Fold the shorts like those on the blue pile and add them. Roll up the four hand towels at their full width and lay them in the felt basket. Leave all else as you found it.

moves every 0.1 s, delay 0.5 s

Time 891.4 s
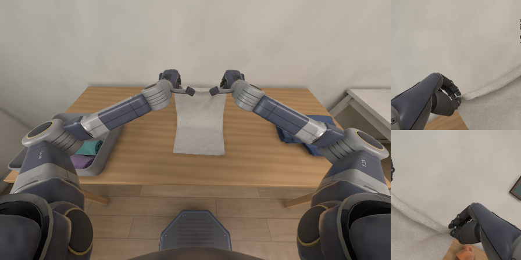C551 R533588385491581558503442581000t513540625i525550626m504553626r487547622l472549610e604577294 L479587386512581558499559419000t516456622i522440626m504444625r488448621l473446609e402575302 E500552

R498500488 L497500488500499500500 B511499499
R497499487 L497500486 B512499499
R496499486500499499500e502498498 L497500485e495499497 B513499499
R497499485e503498498 L497499485 B514499498
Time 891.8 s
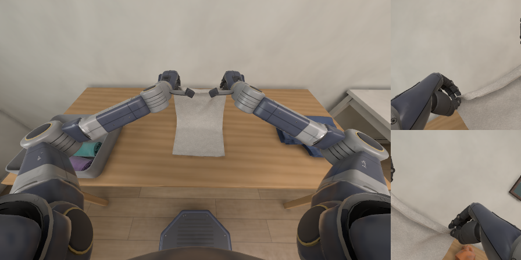C551 R532587383491581558503442581000t513540625i525550626m504553626r487547622l472549610e604577294 L479587384512581558499559419000t516456622i522440626m504444625r488448621l473446609e401576301 E500552

R498499485e503501497 L497499484 B515498498
R497500484e502502497 L497500484 B516498498
R497500484e501501498 L497500483 B516498498
R496499484e501501499 L497499483 B516499498
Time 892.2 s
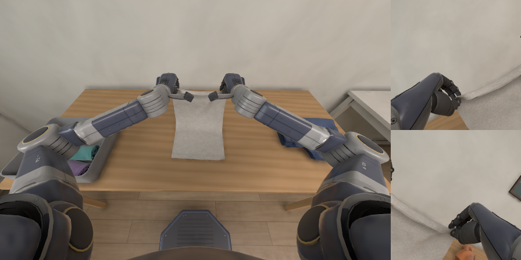C551 R531587378491581558503442581000t513540625i525550626m504553626r487547622l472549610e605579292 L478587379511580558500559419000t516456622i522440626m504444625r488448621l473446609e399577299 E500552

R496499483e501502499 L497499483500499500500 B516499498
R496499483500499500500e503502497 L496499483 B516498498
R497499484 L497500483 B515498499
R498500485 L498499484 B515498499
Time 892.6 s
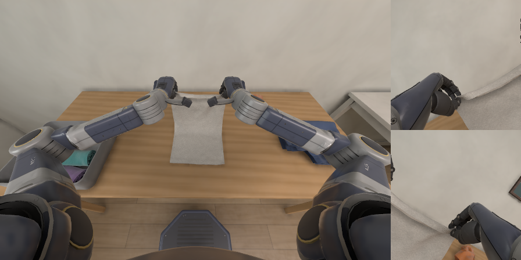C551 R530588371491581558502442581000t513540625i525550626m504553626r487547622l472549610e606579291 L476587372511580558500559419000t516456622i522440626m504444625r488448621l473446609e396577296 E500552

R498500485 L497499485 B514499498
R497499486 L498500486 B513499498
R497499487 L498500487 B512499499
R497499488 L498499488 B511499499
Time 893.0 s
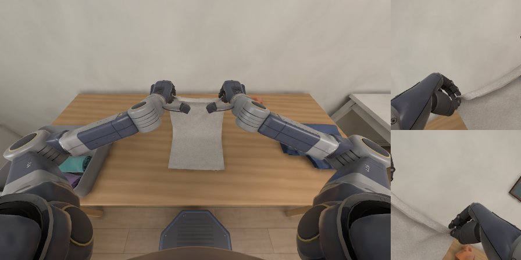C551 R529587365491581558501442581000t513540625i525550626m504553626r487547622l472549610e607579289 L475587365511580558500559419000t516456622i522440626m504444625r488448621l473446609e394578294 E500552

R498500490 L498499489e497498497 B510499499
R499500491 L498499491500499500500 B508499499
R499499493e503497500 L499499492 B506499499
R499499494 L500500493 B505499500
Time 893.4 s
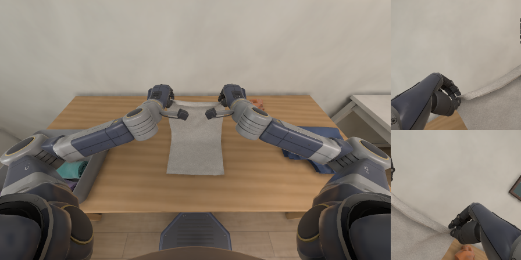C551 R527587359491581558501442581000t513540625i525550626m504553626r487547622l472549610e607581289 L474587359511580558500559419000t516456622i522440626m504444625r488448621l473446609e393580292 E500552

R499499495 B504500500
L500499498
R500499499500499500500 L499499499
hold
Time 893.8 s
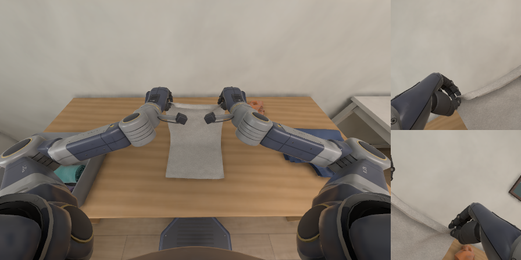C551 R527587355491581558501442581000t513540625i525550626m504553626r487547622l472549610e606581289 L473587355510580558501559419000t516456622i522440626m504444625r488448621l473446609e391580291 E500552

hold
hold
hold
hold
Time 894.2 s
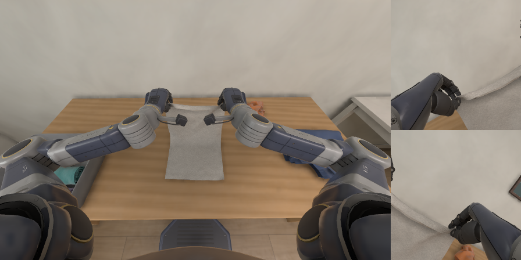C551 R526587354491581558501442581000t513540625i525550626m504553626r487547622l472549610e607581290 L473587354510581558501559419000t516456622i522440626m504444625r488448621l473446609e392580291 E500552

hold
hold
hold
R500506506 L500506506
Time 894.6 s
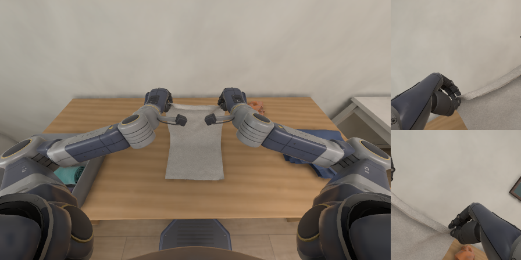C551 R527587354490581558501442581000t513540625i525550626m504553626r487547622l472549610e607581289 L473587354510580558501559419000t516456622i522440626m504444625r488448621l473446609e391580291 E500552

R500513513 L500513513
R500517516 L499517516
R500516515 L499516515
R499515514e498505500 L499515515e502505499
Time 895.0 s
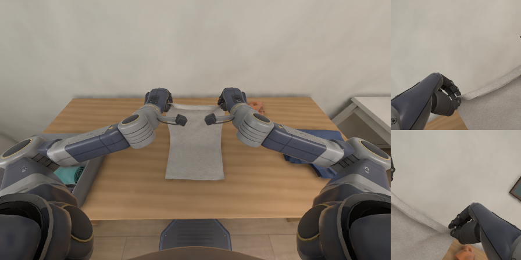C551 R527587354490581558501442581000t513540625i525550626m504553626r487547622l472549610e607580289 L473587354510581558501559419000t516456622i522440626m504444625r488448621l473446609e391580291 E500552

R499515514e497505501 L500515515e502504500
R500515515e496506500 L500516515e503505501
R500516515e496507500 L500516515
R500516515e496507501 L500515515
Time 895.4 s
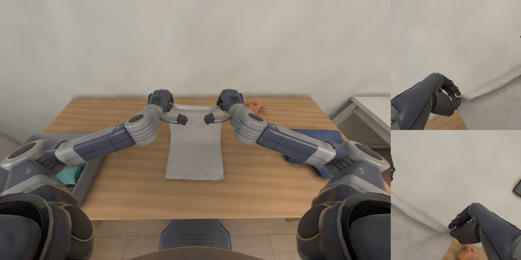C551 R527593360490581558501442581000t513540625i525550626m504553626r487547622l472549610e606583289 L473593360510581558501558419000t516456622i522440626m504444625r488448621l473446609e392583290 E500552

R500515515e495507502 L500515514
R500515514e495506502 L500515514
R500514513e494506502 L499514513
R500514512e494506502 L499514513
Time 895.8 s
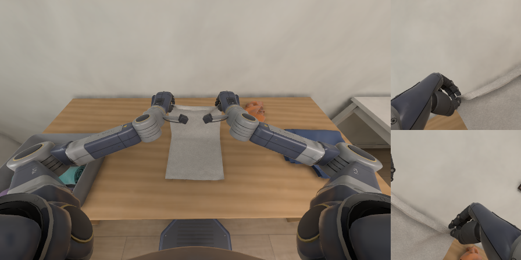C551 R526600367490581558501442581000t513540625i525550626m504553626r487547622l472549610e605586289 L472600367510581558501559419000t516456622i522440626m504444625r488448621l473446609e393585290 E500552

R500514512e495506502 L500514513
R500515513e495505502 L500514512
R500515513e494505503 L500515512
R500514512e493505503 L500515513
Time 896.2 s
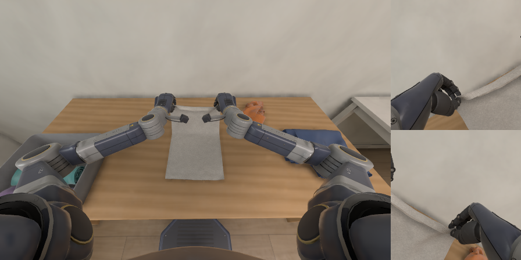C551 R526607374490581558500442581000t513540625i525550626m504553626r487547622l472549610e603589289 L472607374510581558501558419000t516456622i522440626m504444625r488448621l473446609e395587290 E500552

R500514512e493506503 L500514513
R500514513e492506503 L500514512
R500514513e492505504 L500515512
R500515512501500501500e492506503 L500516513
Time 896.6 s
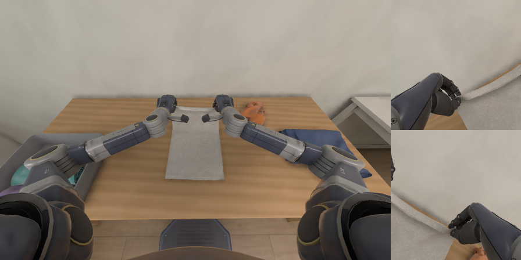C551 R526614380490581558500442581000t513540625i525550626m504553626r487547622l472549610e601591290 L472614380510581558501559419000t516456622i522440626m504444625r488448621l473446609e397590291 E500552

R500518512e491508503 L500517513501500500500
R500518512501500500500e490508503 L500517512
R500517512e489508503 L500517512501500500500
R500517512501500500500e488508503 L500517512
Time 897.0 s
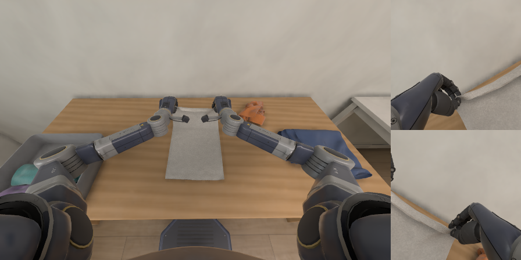C551 R526621386490581558501442581000t513540625i525550626m504553626r487547622l472549610e598594291 L472621386510581558501558419000t516456622i522440626m504444625r488448621l473446609e400593292 E500552

R500517511502501500500e488509502 L500517511501500500500
R500517506504501500500e489513498 L499516506504500500500
R500516500505500500500 L500516500506499500500
R500515497506500501500 L500515497506499499500
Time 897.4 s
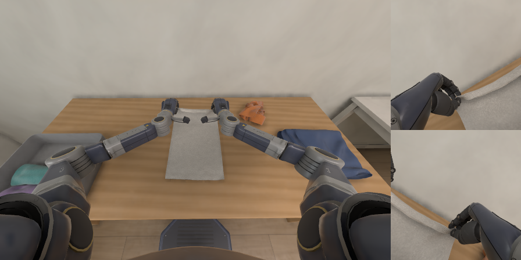C551 R526629392490580559501441581000t513540625i525550626m504553626r487547622l472549610e595596292 L472629392510580559501559419000t516456622i522440626m504444625r488448621l473446609e403595293 E500552

R501514497506501501500 L500514496505500499500
R500509497 L499509497503500500500
hold
hold
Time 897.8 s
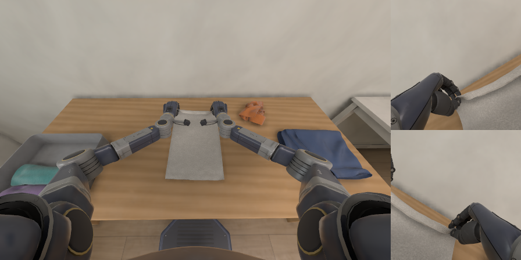C551 R526637396491578562501438579000t513540625i525550626m504553626r487547622l472549610e590601292 L472637396510578562501562422000t516456622i522440626m504444625r488448621l473446609e408600293 E500552

hold
hold
hold
hold
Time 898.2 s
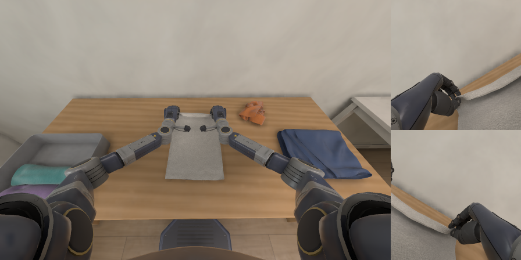C551 R526641396490574566502433575000t513540625i525550626m504553626r487547622l472549610e587608288 L472641396510574566502566425000t516456622i522440626m504444625r488448621l473446609e411607289 E500552

L499499499
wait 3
R500506495502500500500 L500505494502500500500
R501512490504500500500 L500512490504499500500
R500513487504500500500 L500513487504499500500
R500510487503500500500 L501509487503500500500e501507491
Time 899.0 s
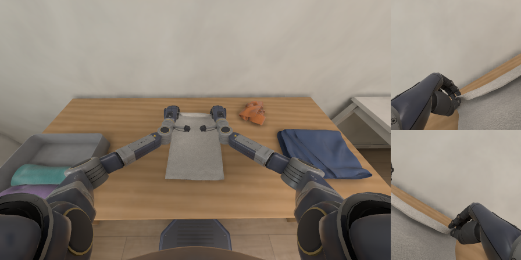C551 R526641396490574566502433575000t513540625i525550626m504553626r487547622l472549610e587608288 L472641396510574566502566425000t516456622i522440626m504444625r488448621l473446609e410607289 E500552

R500505492 L500505492
L500502497
hold
R500499499
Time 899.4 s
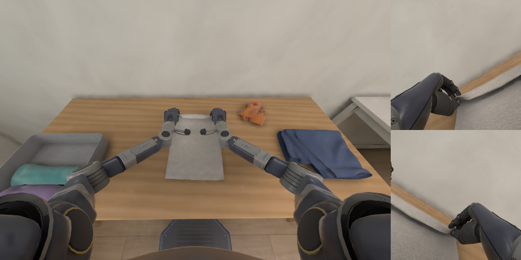C551 R526645393490572569502431572000t513540625i525550626m504553626r487547622l472549610e586610285 L472645393510572569502569428000t516456622i522440626m504444625r488448621l473446609e411610286 E500552

hold
R500499499499500500500t505529487i494484493r500501500 L500498499499500500500t502481491i499516494r500499500
R500498500497500500500t503517493i495491496m501495497r500504500l500504500 L500497500497500500500t501490496i499511496m500504498r500498500l500498500
R499497501494500500500t502502498i496501499m501502499r500508500l500507500 L500497501495500500500t499504501i499504499m500499500r500494500l500494500
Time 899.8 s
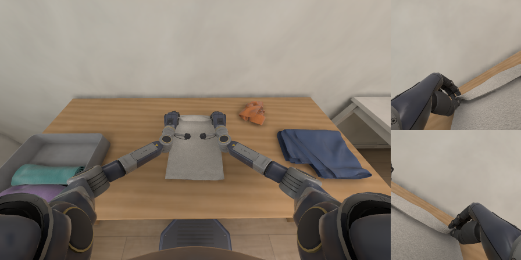C551 R526647391490571570502430571000t513540625i525550626m504553626r487547622l472549610e586613282 L472647391510571570502570429000t516456622i522440626m504444625r488448621l473446609e411612284 E500552

R499498501491499500500t502495500i498510501m500506500l500509500 L501497501492501500500t499509502i499501499m500498500r500493500
R500498500490499499500t503494500i498511501m500505500r500508500l500506500 L500498500490501500500t499510503i499501500m500498500r500495500l500495500
R500498499490499499500t502495500i499506498m500504499r500506500l500506500e508481516 L500498500489501501500t499509502
R500498499489499499500t501494500i499505498m501505499r500506500l500506500 L500499499488501501500i500498500m500497500r500497500l500496500
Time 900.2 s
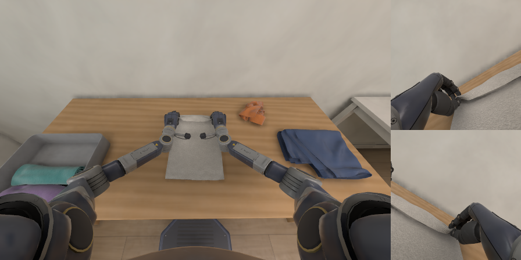C551 R526647391490571569502431572000t513540625i524551626m504553626r487547622l472549610e586613282 L472647391510572569502569428000t516456622i522440626m504444625r488448621l473446609e411612284 E500552

R501498500486499499500i499503497 L500498499487501501500t500502500i500498500
R500498499485499499500t499497500i499504499m501505500r500504500l500504500 L500498499486501501500t500502500i500497500m500497500r500496500l500496500e495470522
R500498499486499500500 L500498499486501500500
R500498498487499500500t499498500i500503500m500505500r500503500l500503500 L500498499487501500500t500503500i500497500m500497500r500497500l500497500
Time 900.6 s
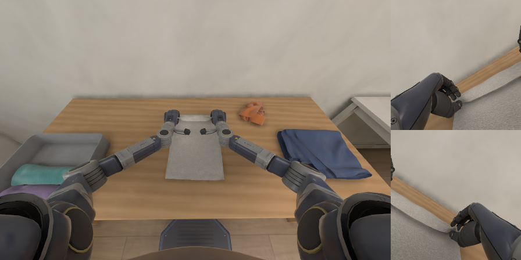C551 R526647391490580559501441580009t515536624i521560627m504559626r487556621l472558609e588609285 L472647391510580559501560420008t515464624i521441625m504442625r488441621l473440609e410608287 E500552

R500497498489499499500 L500498498488501501500
R500497498490499499500t500497500i500502500m500505501r500503500l500504500 L500497498489501501500t500503500i500496500m500496500r500497500l500497500
R500498498491499500500e498479513 L500497498491501500500
R500497499491499500500t500497500i500501501m500504501r500503500l500503500 L500497499492501500500t500503500i500497500m500497500r500497500l500497500
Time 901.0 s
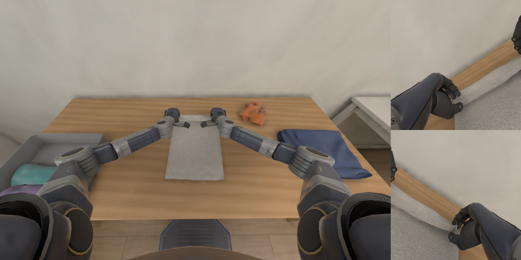C551 R526647390490590542499458591018t515531624i520565624m504563624r487562621l472564609e591598294 L472646390510590542499543410015t515468625i521439625m504439625r488438621l473436609e407598294 E500552

R500493501492500500500i500500501 L500494500492501500500e504481511
R500491502493500499500t500498500m500503500r500502500l500502500 L500491502493501500500t501502500i500498500m500498500r500498500l500498500e505480511
R500491502494499499500m500502500 L500491502494500501500
R500491502494499500500t500498500i499500500m500502500r500502500l500502500 L500491501494500501500t500502500i500498500m500498500r500498500l500498500
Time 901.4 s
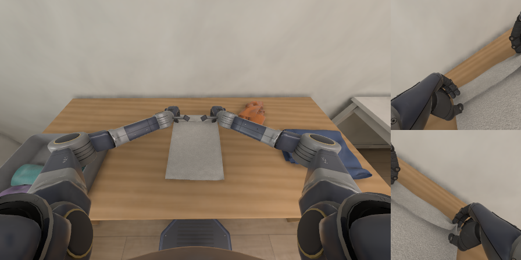C551 R526646389491596526497474596024t515529624i521569624m504567625r487565621l472567609e591589300 L472646390510596526497526404021t515471625i521436625m504435625r488435621l473433609e407587301 E500552

R501491502494500500500i500501500 L499490502494501500500t500502500
R500492501495500500500i500501500 L500492501495501500500
R499495500i500499500m500500501
Ri500499500m500499500
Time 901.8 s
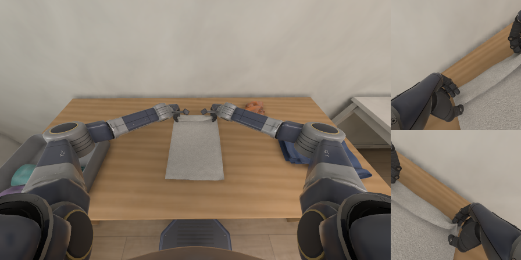C551 R526644390491599515496485599029t515526624i521570625m504570625r487568621l472570609e590581304 L472644390510598515496515401026t515473625i521433625m504433625r488432621l473430609e408580305 E500552

Rm500498500 L500499499
Ri500499500
Rm500498500
hold
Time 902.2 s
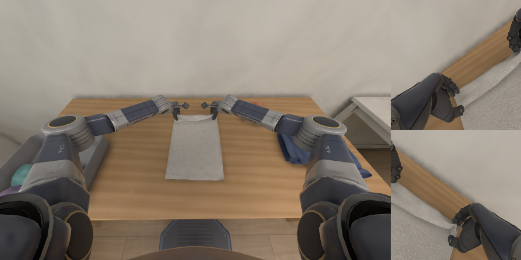C551 R526641391491599507496493600031t515525624i521571625m504572625r487569621l472571609e589576307 L472641390509599507495507400029t515475625i521431625m504431625r488431621l473429609e409575307 E500552

R500500498
hold
Ri501500500m500499500
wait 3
Ri499500500
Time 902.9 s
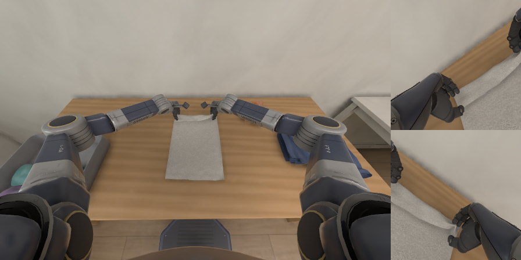C551 R526641390491599507496493600029t515525624i521569625m504569626r487569621l472571609e588576307 L472641390509599507495507400029t515475625i521431625m504431625r488430621l473429609e409575307 E500552

Rm500501500
hold
R500500500m500499500r500499500l500499500 L501500500t500499500i500501500m500501500r500501500l500501500
R499503508498500500500t500501500i500499500m500499500 L502503509498500500500
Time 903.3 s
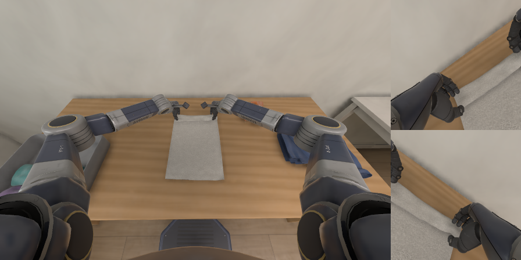C551 R526641390491599507496493600029t515525624i522569625m504569626r487569621l472571609e588576307 L472641390509599507495507400029t515475625i521431625m504431625r488430621l473429609e409575307 E500552

R497507518496499500500 L503506519496500500500
R496508524496499499500 L504508524495500500500
R497509524496500499500t500502500i500498500m500498500r500499500l500498500 L504509523496500500500t500499500r500502500l500501500
R498510515496500500500t501504499 L503510514497501500500t500494499i500503500m500501500e524504509
R499511504497500500500t500502500i500498500m500498500r500498500e484503505 L501512504497501500500t500498500i500502500m500502500l500502500e517503505
R500512499496500500500t500503499i500498499 L500512500496500501500t500496499i500502500m500501500r500501500
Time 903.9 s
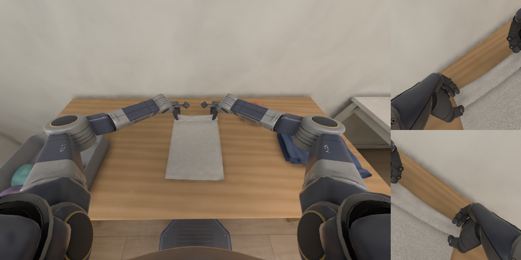C551 R526642392491599506496494600029t515525624i521569625m504568625r487569621l472571609e587576308 L473641392509599506495506400028t515475625i521432625m504432625r488431621l473429609e411575309 E500552

R500512498495499500500t500500501i500499500 L500512498494500501500t500501500m500502500
R500509498496499500500t500502500i500498500m500498500r500494500l500493500 L500508498m500501500
Rt501505499i500496499m500497499 L500503499
Rt500498500i500501500m500500499r500501500l500501500
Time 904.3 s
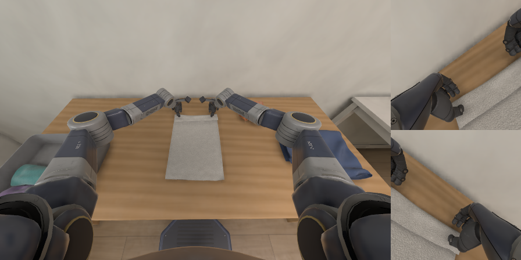C551 R525646401492600498495502600025t515527624i521567625m504567626r487568621l472569610e575578312 L474646401509600498494499400026t515473624i521433625m504432625r488433621l472430609e422577312 E500552

Rm500501500 Lt500502501
Rt500497501i500502501m500500501r500502500l501503500 Li500501500l500501500
Rt500501500i500499500m500499500r500496500l501496500 Lt500498500i500502500m500501500r500506500l500506500
Rt501508498i500495499m500497499 L500500497499500500500t501491498i500506499m500503500r500507500l500507500
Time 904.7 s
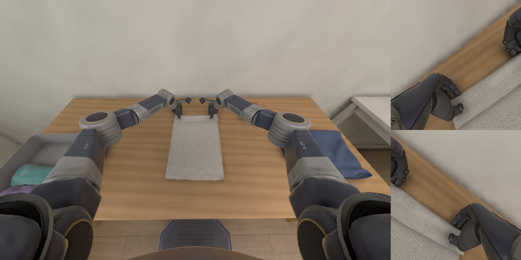C551 R524651401491599492494508600021t515529624i521565625m504566625r487565621l472568610e571579313 L474651401508599492494492400022t515471624i521435625m504434625r488434621l472431609e427578314 E500552

R500500497499500500500t500499501i500499500m500499500r500495500l500495500 Lt501485496i500509498m500505499
R500501497t500505500i500498500m500499500 L500500498499500500500t501484495i500509497m500505498r500503500l500503500
R500500497499500499500t501509498i500496499m500497500 L500500498m500504499r500502500l500502500
R500500497498500499500t501514495i500492497m500495498r500498500l500498500 L500500497499501500500t501492497i499506498m500503499r500503500l500502500
